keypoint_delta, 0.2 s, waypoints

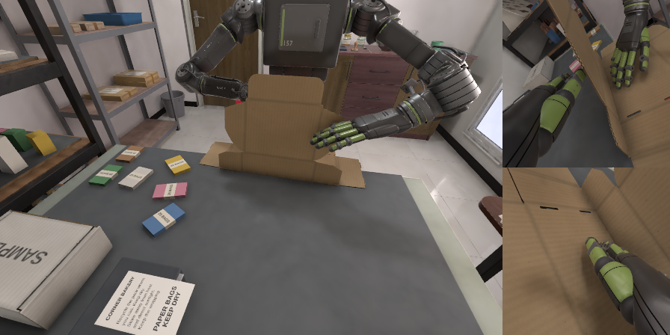R 54 447 640, 2 100 -6, 39 -6 -92, 31, tips 55 104 74, 27 144 97, 4 156 99, -17 145 95, -40 123 85. L 245 316 460, -22 98 1, 97 22 -9, 28, tips 55 -105 73, 27 -144 97, 4 -153 102, -18 -145 97, -40 -123 86. Base. Camera 437, 0 61 79, 100 1 0

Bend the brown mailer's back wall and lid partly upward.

R500508500503497497491503525i500499502m502484516r500500501l500501500 L506501525505500501496498505t503502500i500500500m500499500r500501501l500499499 B500500500
